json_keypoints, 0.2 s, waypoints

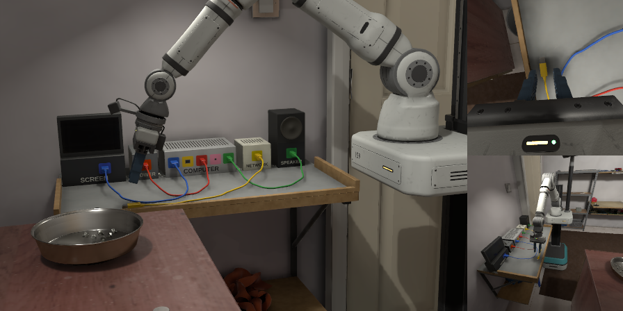R 724 -89 78, 32 -2 -95, -7 -100 0, 26. Base. Camera 834 1328 442, -23 -95 -22, -97 25 -3
{"arm": {"points": [685.4, -86.2, 191.7, 725.8, -65.4, 78.3, 722.5, -111.8, 78.1]}, "base": [0.0, 0.0, 0.000]}

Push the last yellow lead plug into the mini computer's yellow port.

{"arm": {"points": [683.7, -83.2, 167.8, 723.7, -61.3, 54.4, 721.7, -107.7, 54.3]}}
